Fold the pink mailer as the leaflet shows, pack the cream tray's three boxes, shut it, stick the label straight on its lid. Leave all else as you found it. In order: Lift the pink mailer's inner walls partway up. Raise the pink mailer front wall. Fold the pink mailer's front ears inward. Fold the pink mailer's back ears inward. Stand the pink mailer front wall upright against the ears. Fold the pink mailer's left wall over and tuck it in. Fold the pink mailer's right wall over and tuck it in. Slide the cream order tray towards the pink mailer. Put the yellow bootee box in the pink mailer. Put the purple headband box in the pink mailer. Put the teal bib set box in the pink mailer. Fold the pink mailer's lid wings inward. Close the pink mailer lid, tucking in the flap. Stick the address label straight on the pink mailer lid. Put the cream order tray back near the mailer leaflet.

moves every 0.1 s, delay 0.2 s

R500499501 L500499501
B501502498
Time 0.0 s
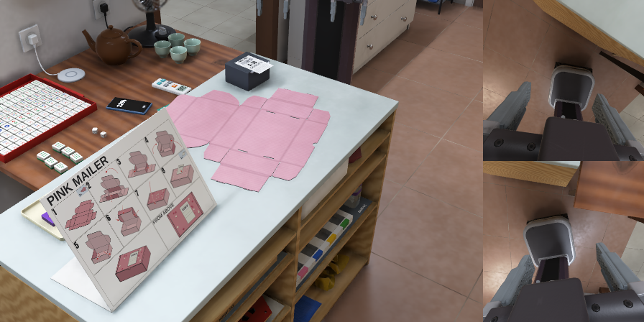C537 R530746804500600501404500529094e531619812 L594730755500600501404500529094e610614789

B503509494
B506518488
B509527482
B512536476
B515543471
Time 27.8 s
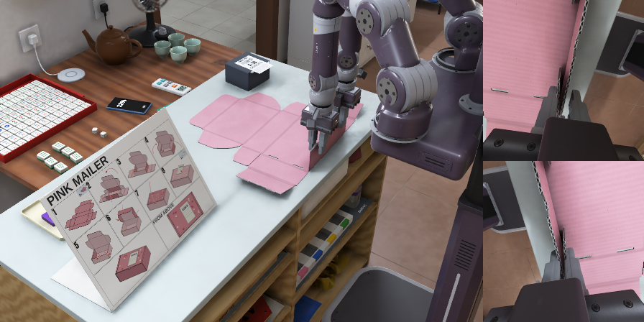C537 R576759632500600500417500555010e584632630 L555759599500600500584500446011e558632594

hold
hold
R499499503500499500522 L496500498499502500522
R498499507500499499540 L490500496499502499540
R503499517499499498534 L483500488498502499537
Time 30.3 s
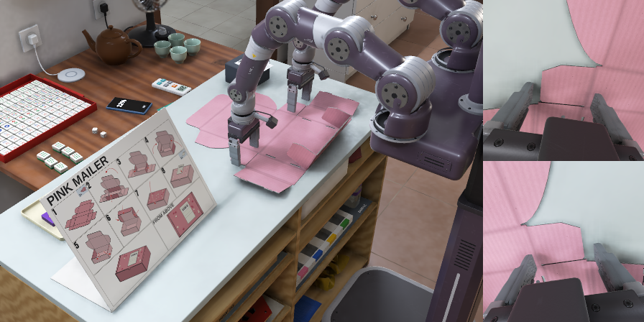C537 R547771674497600494554507584088e582655656 L503771607504600505554493584088e529653583

L502503499501500500500
hold
hold
R494501497 L502503504
R484501494 L502502512501499499500
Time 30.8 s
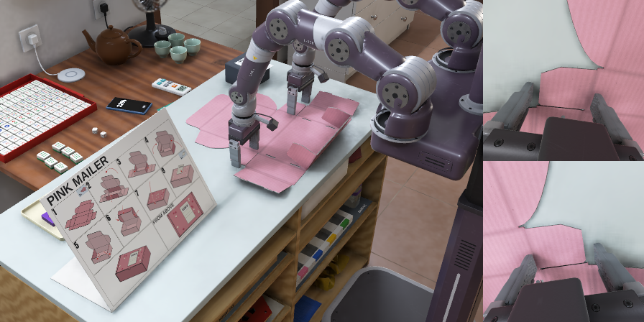C537 R547771674497600494555506584088e582656656 L503771607503600505554494584088e529653583

R484500494500498501500 L502501513
R492499497 L501499508
R498492498499499501500 L501492505
R498483496 L503483504
R497477492 L506478506
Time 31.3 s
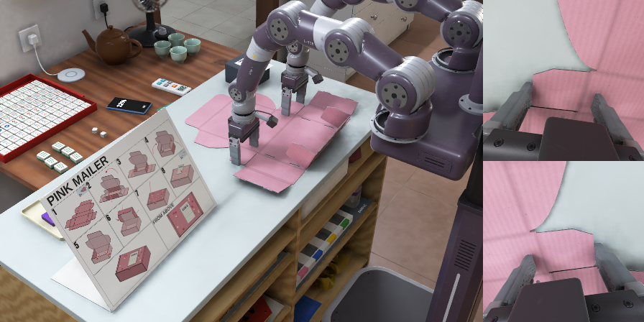C537 R543770673497600495553506584089e581657654 L503770610503600504553495585090e530653585

R496478490 L508478507
R499490494498500501500 L505490504
R502506501497500502500 L500506498503500498500
R505516505497500502500 L497515494
R505518506497500502500 L497518493503501498500
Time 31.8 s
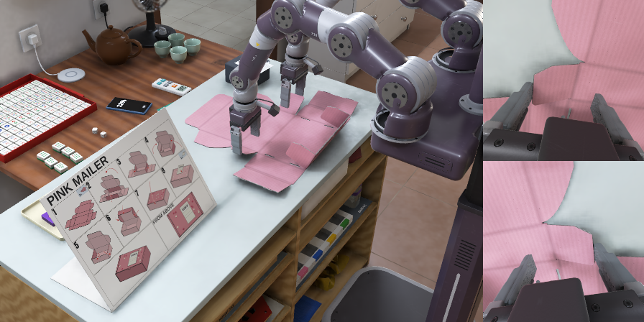C537 R542765673496600494553507584088e581652654 L503765611504600507552492585089e531648584

R502511501 L500512497
R498502495 L504503503
R496490490499500501500 L507489507501500500500
R495478488498500502500 L509477510502500499500
R491473483496500503500 L512473515505500497500
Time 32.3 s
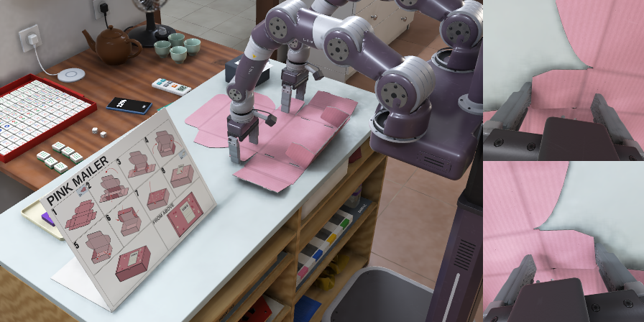C537 R542766672495599492553510584090e582654655 L504766611505600509553490584091e530650584

R488475478493500505500 L515475520507501495500
R486477478490500506500 L514477521509501493500
R486478478488500507492 L514478521511500492492
R486486478489500507500 L515486521511500493500
R487497478492500506484 L516497521509500495477
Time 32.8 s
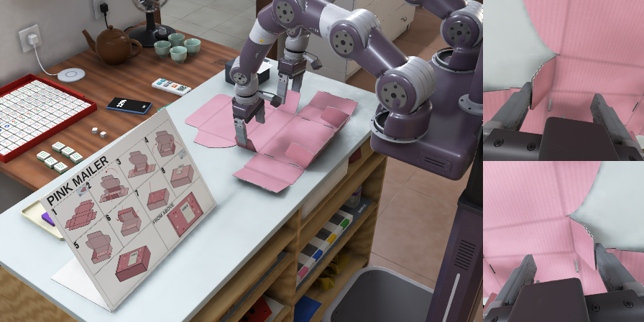C537 R536755663487597479552525582080e583645652 L510754621513597521551475582087e534641583

R488510480495500504500 L515509519505500497500
R490518483498500502484 L512518516502500498484
R493523489 L508523510
R496524494500500500492 L504524505501500500492
R499521496 L503521502
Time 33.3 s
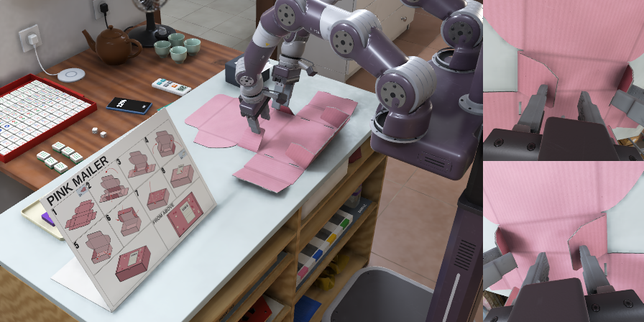C537 R530760653482594471550534580048e580652650 L516760630518594529550466580048e535648587

R500516496 L503517502
R500509497 L502510501
hold
R501502499 L501502500500500500500
hold
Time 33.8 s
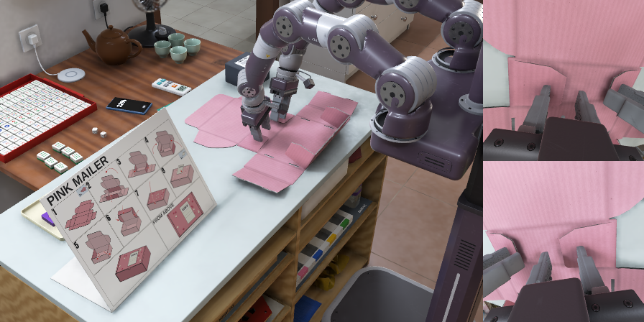C537 R529767652482594472550534580040e578658649 L516767631518594529550466580039e534654589

hold
R499489502502500498500 L498490500497500502500
R499476505505500496500 L494477498494500504500
R503464510 L491464492
R510460513503498499508 L493460485499502501505
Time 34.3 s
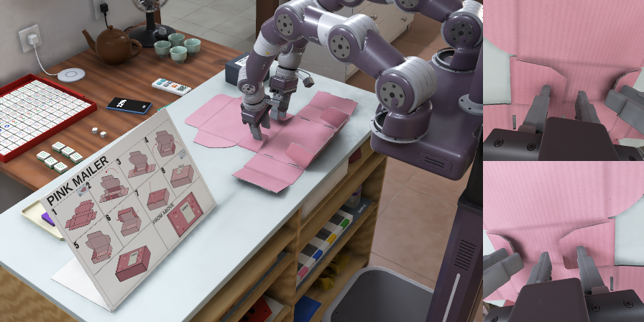C537 R529763653485596475551529581040e578654648 L515763631515596524551471581040e535650590

R511468511504486500500 L505467486499514503500
R509478506506472501512 L518478491498528506508
R507485505507466501500 L524485494498534507500
R507488505507465500507 L527488493498535506500
R507492506507466500500 L534492489498535506500
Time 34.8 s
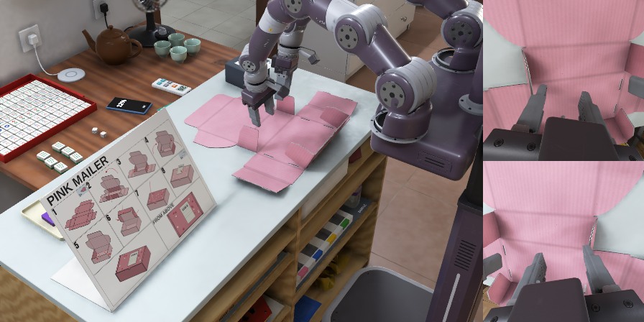C537 R533748658492598480514521597064e581642648 L521748626514598516581479555049e540636587

R507495507507466501507 L542497484498535507504
R506498508507466502500 L546501481498535507500
R506501509507466501507 L548503480498534506500
R505504510507466501500 L548505480499534506500
R505505511507466501506 L547505480499534507503
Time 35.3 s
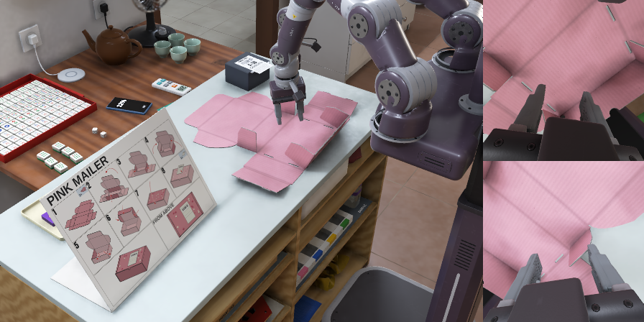C537 R536747663500599490452509587078e581641647 L544748617509600505599492494053e553627590

R505505511508466501500 L547505480498534507500
R504504510507468501500 L544504482498532506500
R502502506504480501500e500503500 L528502489499520503500e518498510
R501500502
L500500499
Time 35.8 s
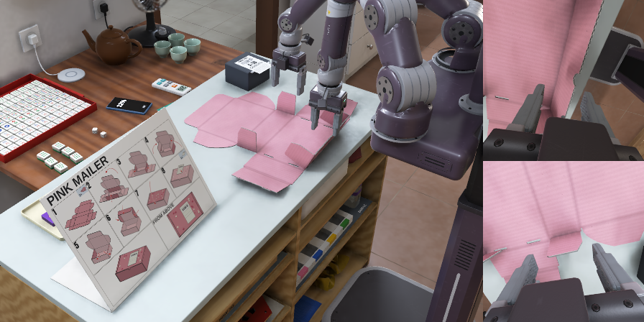C537 R538750668500600499415500553084e581642647 L564750610500600500584500446056e569624596

hold
hold
hold
R501498498 L501499499
R501498498 L501499499
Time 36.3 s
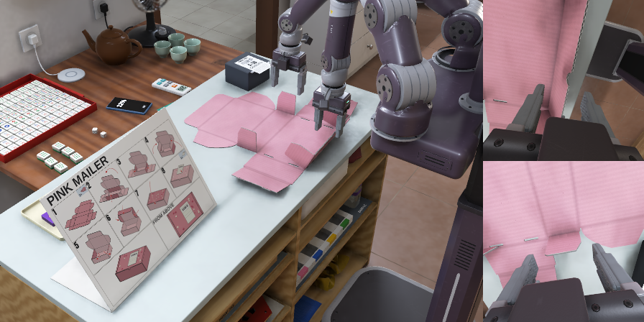C537 R537750668500600500415500553084e581642647 L564750610500600500585500447056e569624596

hold
hold
R500509499 L500518499
R500519499 L500536499500500500494
R500523500 L500542499
R499523500 L499538499500500500483
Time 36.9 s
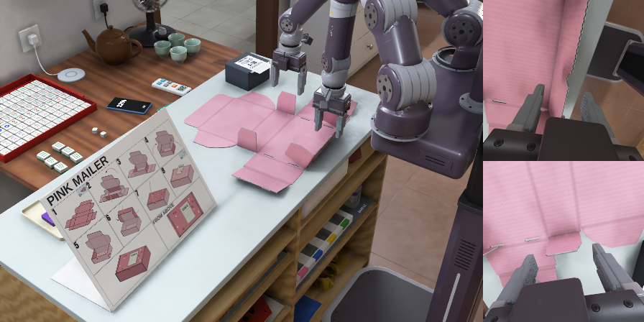C537 R538752668500600500415500553084e580645647 L564755609500600500585500447056e567631600

R500523499 L495524502
R500521498 L491509505501500500467
R500512499 L491501505
L494501502
L496501502
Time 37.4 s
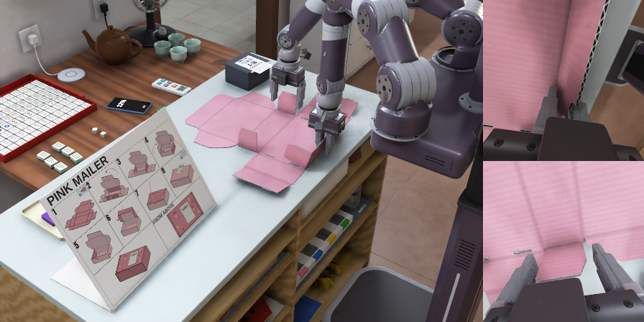C537 R537765668500600499415501553084e578655648 L560769612500600500585500447007e564642603

hold
hold
hold
hold
hold
R499500500
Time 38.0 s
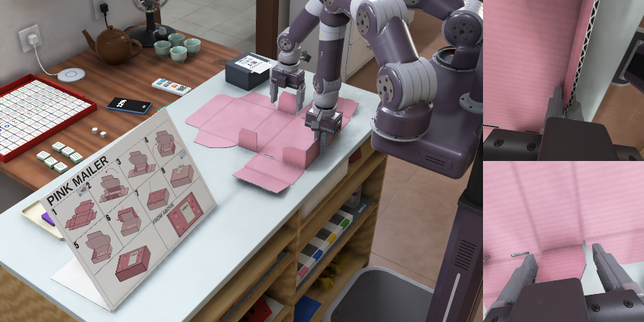C537 R537765668500600500415500553084e578655648 L559769612500600500585500447007e563642602

hold
hold
hold
R508499497501502500500 L503501496500502500500
R514499496501504500500 L506501493500504500500e504502496
R517498495500505500500 L508501490500505500500e504502494
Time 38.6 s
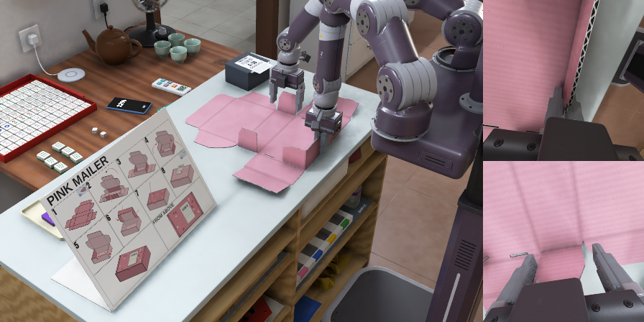C537 R537765668500600500416500554084e578654648 L559769612500600500585500447007e564642603

R517498495500505500500 L508501490499505500500
R510498497500503500500
L502500496499502500500
hold
hold
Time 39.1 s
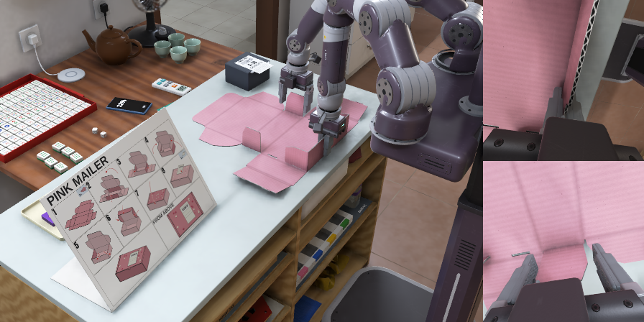C537 R544765667500600500420500559084e581651648 L562769609500600500581500441007e565642601

R504499495499500499500 L501506499
R508498492 L501511499500500500500
R509496492
R508493494 L501512498
R510489492499499498500
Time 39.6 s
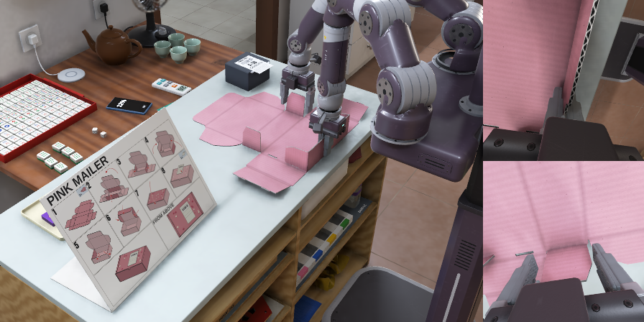C537 R546764665501600500420501560084e581649647 L562769609500600501581501441007e565642601

R513487490498500497500 L501511498
R516485487497500497500
R519486485497500496497
R521488484
R523491482497500495496
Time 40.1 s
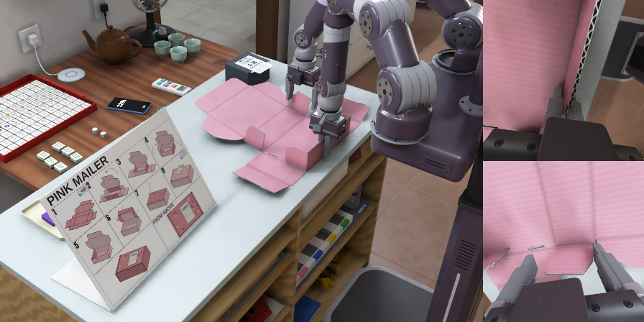C537 R550757661501600499419502559085e584640645 L562769609500600500580500439007e565643601

R524495481
R524499482498500497497
R523504483499500498500
R520508485499500499500
R514510488500500500500
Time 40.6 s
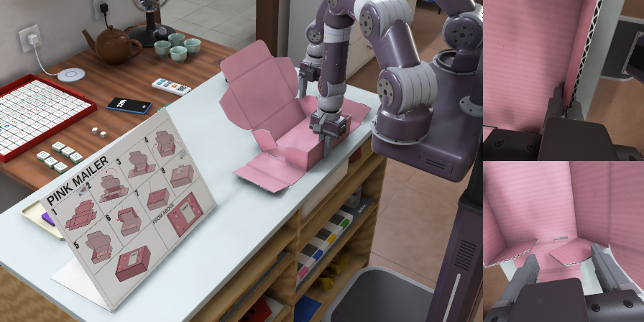C537 R562752653502600499419502559079e588632641 L562769609500600500580500440007e565643601

R509511491500500500500
R505511494499500500500 L499507500
R504510496 L499504500
R502509497
hold
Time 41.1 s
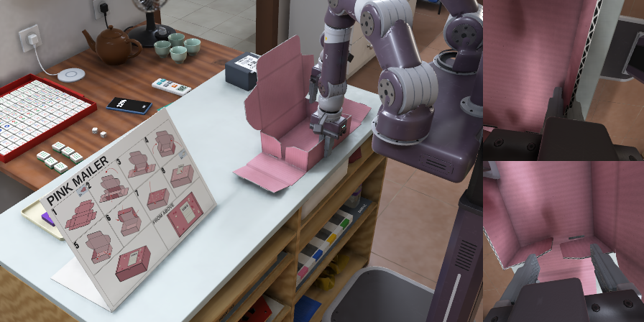C537 R566754649498600501419498559077e590632639 L562769609500600501580501440007e565643601

hold
hold
R504509497
R506509496 L499503501
hold
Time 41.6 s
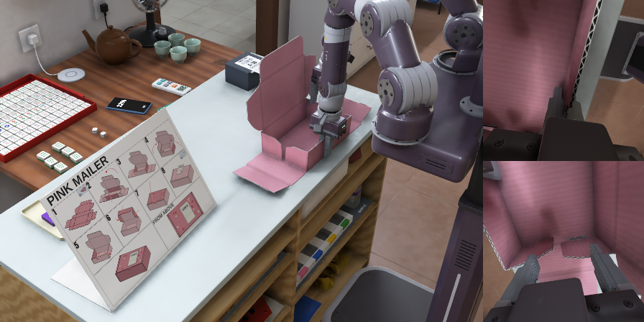C537 R566754649498600501420498559077e590631639 L562769609500600501580501440007e565643601

hold
hold
R507508495
R509508494
R509508494
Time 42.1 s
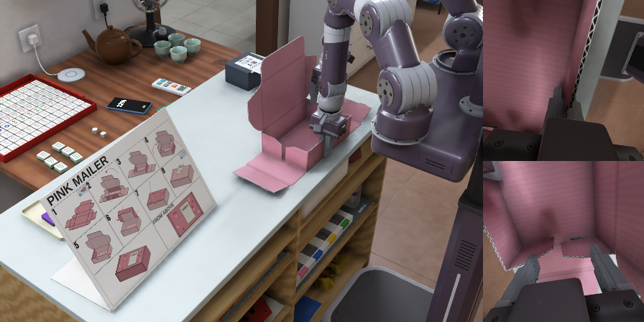C537 R566754648498600501420498560077e590631639 L562769609500600501580500440007e565643601

R509508494
hold
R509508495
hold
hold
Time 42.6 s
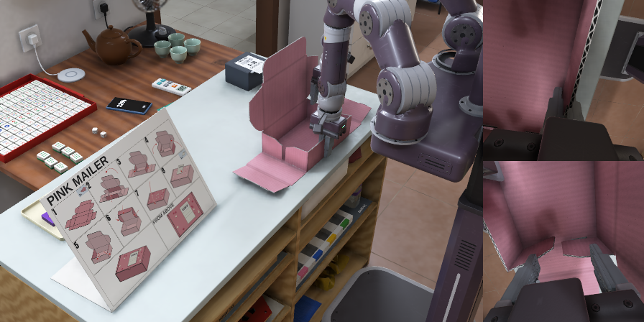C537 R566754648498600500420499560077e590631639 L562769609500600500580500439007e565643601

R507509497 L499502500500498500511
R505510497 L499496500500498500518
L499473500
L499449499500498500504
R505510498 L492446492500493499500
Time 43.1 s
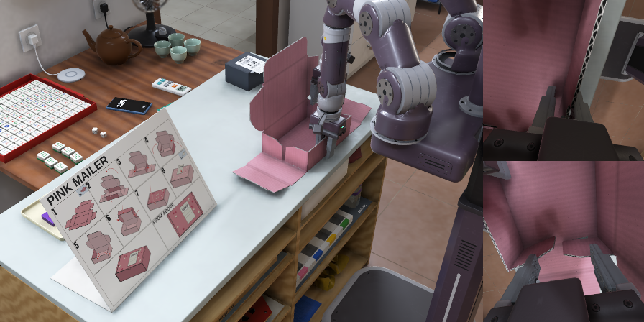C537 R566754648499600500420499560077e590631639 L562765609500600501580501441025e566638600

L482456484499486497496
L472475476499476495500
L465492470500468495495
L460501467500464495500
L459503465500463495497
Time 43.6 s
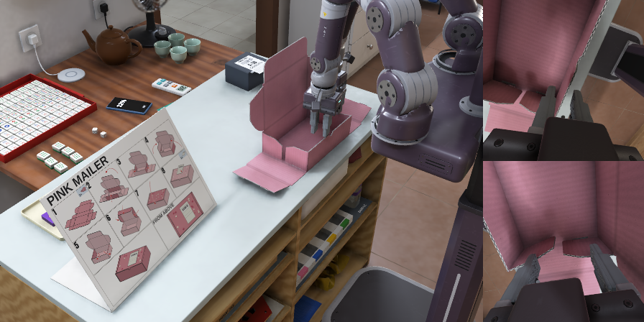C537 R566754648499600500420499560077e589631639 L553746601504600502593497464023e559622583

L459504465500463495500
L459505465500463495496
L459505465500463495500
L458504465500463495497
L458505466500463495500
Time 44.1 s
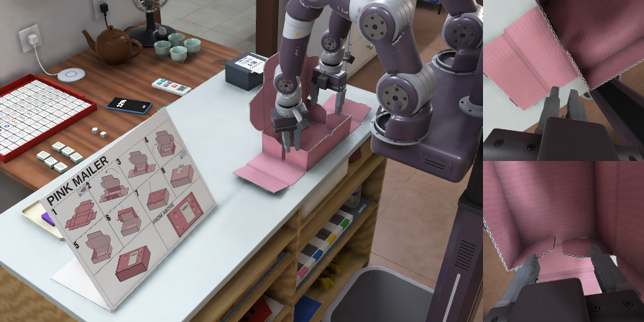C537 R566754648499600500420499560077e590631639 L529749580512599510592485537016e540626565

L461509466501465494488
L470524471506476490500e465532465
L481538477511488488500e462548465
L492542489509495492500
L500536499
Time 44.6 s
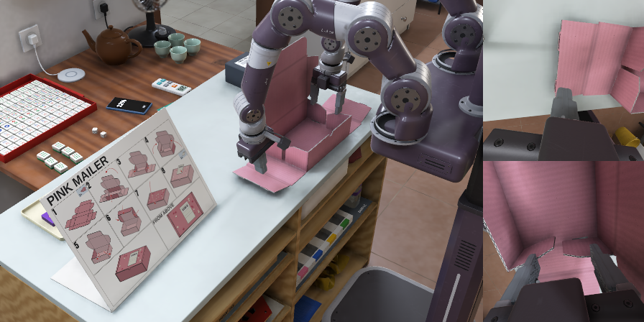C537 R566754648499600500420499560077e589631639 L512759564521594526559466573000e523640546

L503520503
L503506502500500501500
hold
hold
hold
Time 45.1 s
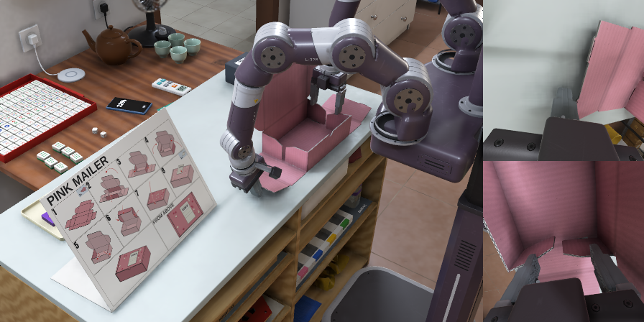C537 R566754648499600500420499560077e589631639 L512769564523593530557462573000e519650545

hold
hold
L501499502
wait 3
L506498508505500496500
L512494515509500492500
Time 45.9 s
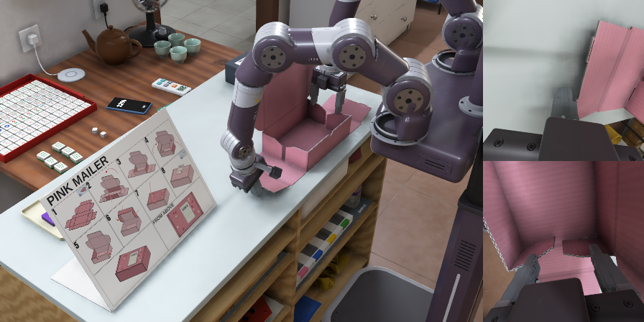C537 R566754648499600500420499559077e590631639 L512769564523593530558463573000e519649545

L513484516508500493500
L515475516505500496516
R504509499 L515474517
L514477517500500500516
L516485519
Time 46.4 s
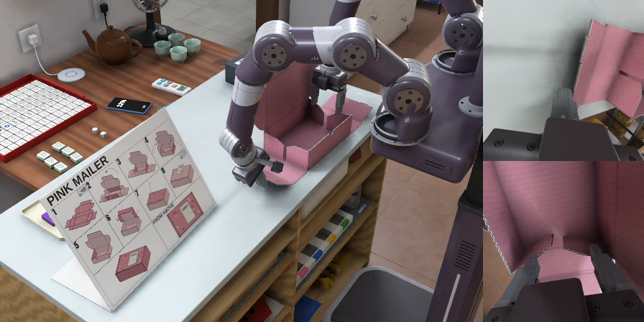C537 R567754647499600500420499560077e589632639 L517761571531587539554450568016e521644546

L518491521500500499520
L518493521500500500500
L518494521499500501519
L518495521499501501500
L518496521499501501512
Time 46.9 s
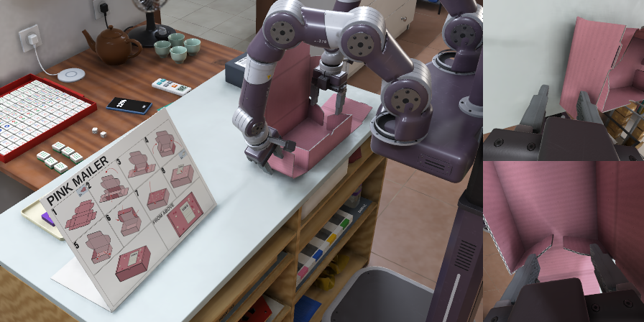C537 R567754647499600500420499559077e589632639 L525755581530587539554451569059e527637555

L519497523500500500500
L520499523501500499500
L513500515
hold
hold
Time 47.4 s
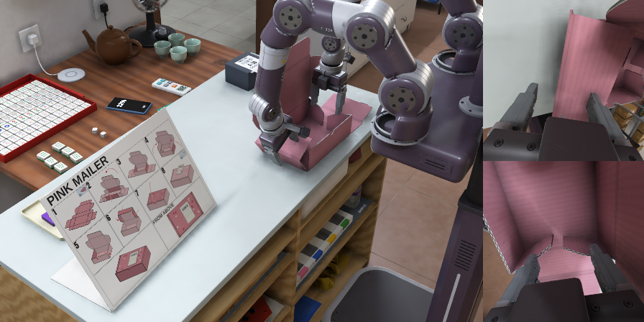C537 R567754648499600500420499559077e589632638 L534753593529588538554452569075e533636564

hold
hold
L510499512499500500486
L519498522498500501472
L520500523493501503500
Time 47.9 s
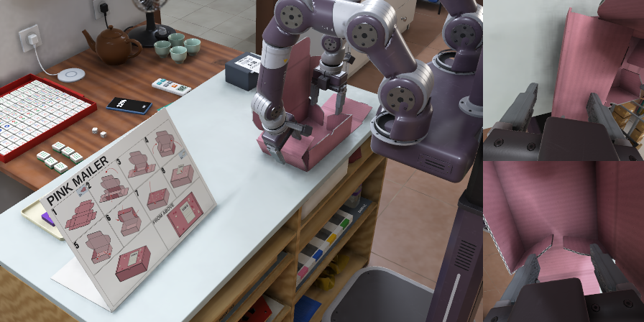C537 R567754647499600500420499559077e589632639 L535753593530587538554451569075e534636565

L516505517488502504496
L510510508483503503500
L506513501480504500496
L506516499479505496500
L507518497478505494495
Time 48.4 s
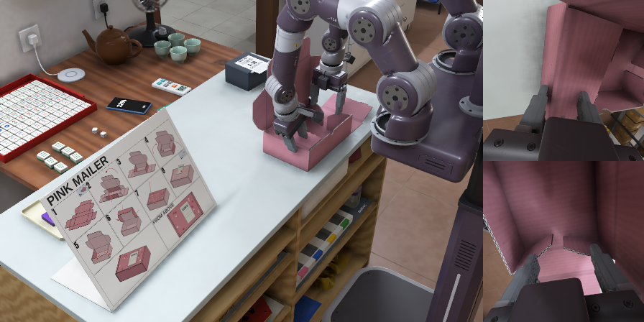C537 R567754647499600500420499559078e589632639 L542755601526595518558470575042e540634581

L508519493477503495500
R503509500499500499500 L508519491478502496495
L506516489480501498500
R503509499 L505514488483500499490
L499506489489500501486
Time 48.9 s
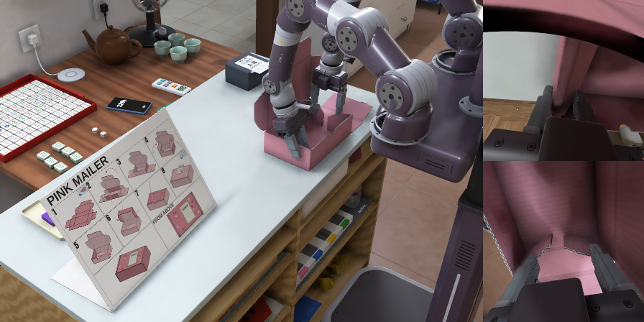C537 R567754647499600500419499559078e589632638 L544763598534591477561497579032e541647594

L496505488493501501490
L496505489494501501490
L497506490495501501490
L498510488495501502490
L500514487
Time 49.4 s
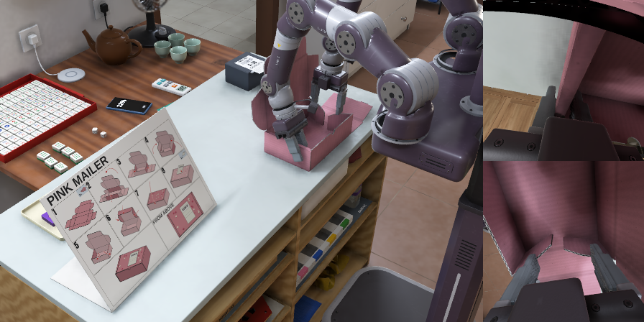C537 R567754648499600500419499559078e589632638 L544763595535588468561504579020e541649594

L503517487
L504516488
L504513489
L504511489496501499506
hold
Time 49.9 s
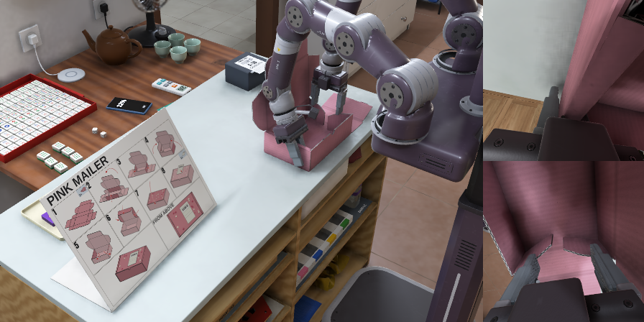C537 R567754648499600500419499559078e589632638 L544767594532589468561507579017e541651595

hold
L505512489
L505513489
L505513489
hold
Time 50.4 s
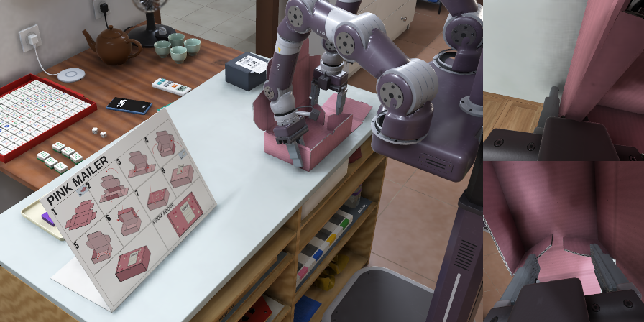C537 R567754648499600500419499559078e589632638 L544768594530590468561508579017e541651595

hold
R509493504499511498489 L505507490495500496492
R515480509499523498477 L505504492495500496504
R519478515498531500500 L504503492
R524485518497535500489 L504503492494499496504
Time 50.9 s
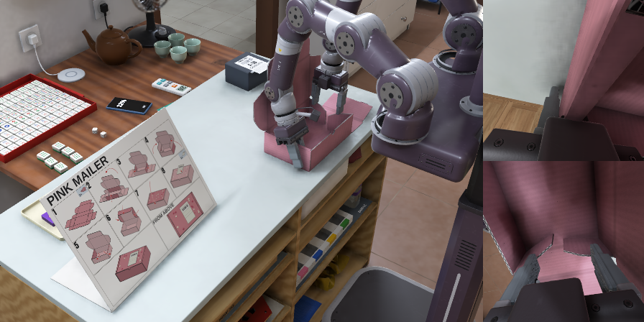C537 R569752649500600500426500568061e593628639 L544768594530590468562507578015e541651595

R526495521495536500500
R527502523494536500490
R528505524494536500500 L504503494
R528505524494536500490
R528505524494536500500
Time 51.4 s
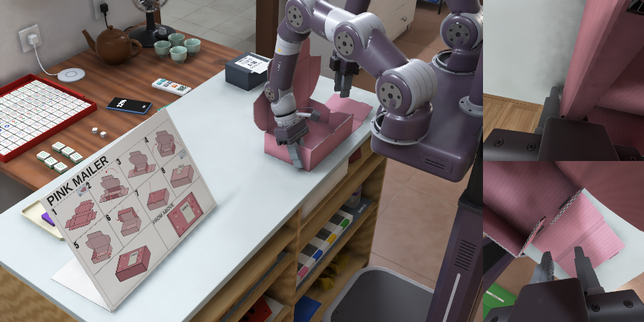C537 R583748662497600491489509599033e603625651 L544768593530590468562507578016e541651595

R528505524494536500490
R526506523494535500500
R525510521493533500487
R523525519488522504500
R519539514485509509500
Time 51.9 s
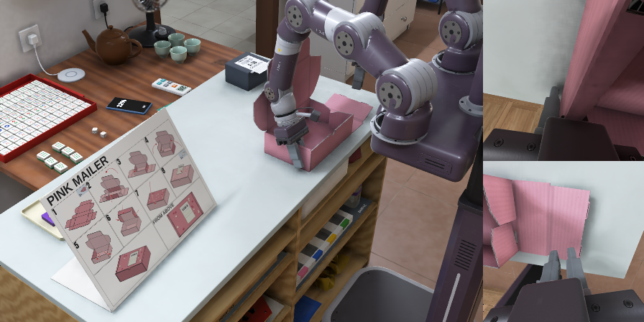C537 R597752675488598483552521583000e616630665 L544768593531590468562507578016e541651595

R510542506491503508500
R502536499
R498520496
R498506497501499500500
hold
